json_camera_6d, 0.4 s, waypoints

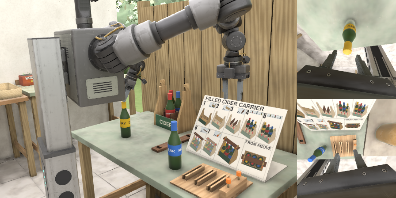R 321 -10 1052, 5 97 23, 79 10 -61, 42. L -144 -3 1575, -38 92 13, 21 22 -95, 58. Camera 592, -5 -97 -23
{"right": {"position": [0.321, -0.010, 1.052], "rotation": [0.616, -0.212, 0.759, 0.786, 0.100, -0.610], "gripper": 0.042}, "left": {"position": [-0.144, -0.003, 1.575], "rotation": [0.901, 0.332, 0.281, 0.215, 0.221, -0.951], "gripper": 0.058}}

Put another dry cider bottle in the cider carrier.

{"right": {"position": [0.321, -0.009, 1.051], "rotation": [0.618, -0.211, 0.757, 0.784, 0.101, -0.612], "gripper": 0.042}, "left": {"position": [-0.142, 0.030, 1.583], "rotation": [0.903, 0.325, 0.282, 0.216, 0.224, -0.950], "gripper": 0.058}}
